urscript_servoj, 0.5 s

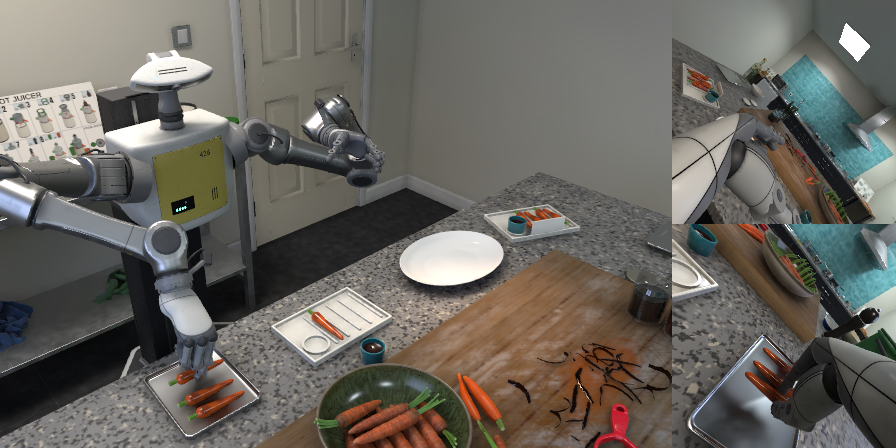R joints 109 80 -116 116 62 -58 71, 669 -376 42, -2 -21 -98, 100 -9 0, 2, tips 16 38 134, 17 64 135, 7 48 70, -11 46 61. L joints 31 58 16 144 -132 79 -53, 520 213 236, 63 -77 -8, -77 -64 5, 104, tips 9 10 133, 25 -112 135, 6 -113 135, -11 -113 131. Torso joints 585. Base. Camera 1385 -763 777, -60 63 -49, 72 69 1
servoj([1.9041, 1.3876, -2.0211, 2.0322, 1.0856, -1.0076, 1.2387]) # right
rq_move(250) # right
set_thumb([0.016, 0.038, 0.134]) # right
set_index([0.017, 0.064, 0.135]) # right
set_middle([0.007, 0.048, 0.070]) # right
set_ring([-0.011, 0.046, 0.061]) # right
servoj([0.5457, 1.0044, 0.2876, 2.5094, -2.2978, 1.3815, -0.9168]) # left
rq_move(0) # left
set_thumb([0.009, 0.010, 0.133]) # left
set_index([0.025, -0.112, 0.135]) # left
set_middle([0.006, -0.113, 0.135]) # left
set_ring([-0.011, -0.113, 0.131]) # left
set_torso([0.585])
set_base([0.000, 0.000, 0.0000])

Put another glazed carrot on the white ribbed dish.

servoj([1.9621, 1.3086, -1.9444, 1.9972, 1.2637, -0.8352, 0.8420]) # right
rq_move(255) # right
set_thumb([0.016, 0.050, 0.130]) # right
set_index([0.019, 0.052, 0.131]) # right
set_middle([0.007, 0.049, 0.068]) # right
set_ring([-0.011, 0.046, 0.060]) # right
